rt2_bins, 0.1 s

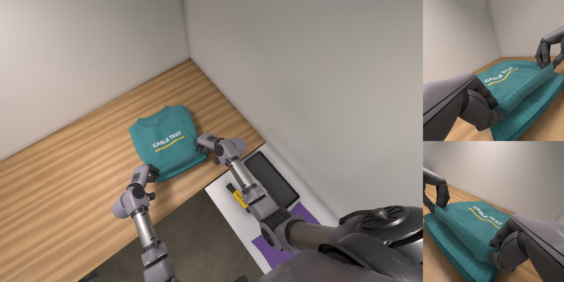R 485 -110 890, 8 38 -92, 94 29 20, 2, tips 7 37 123, 21 51 126, 5 57 126, -11 47 122, -28 49 109. L 485 111 890, 7 -38 -92, -94 29 -19, 2, tips 18 -33 125, 21 -51 126, 5 -49 125, -11 -45 121, -28 -49 110. Base. Camera 209 -27 1736, 32 -18 -93, -49 -87 0

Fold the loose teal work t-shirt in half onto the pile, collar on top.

0 127 128 128 128 130 128 255 127 109 134 130 145 132 128 139 130 127 139 128 126 138 128 127 128 128 128 129 128 255 126 147 135 130 111 132 128 116 130 127 117 130 126 118 128 128 128 128
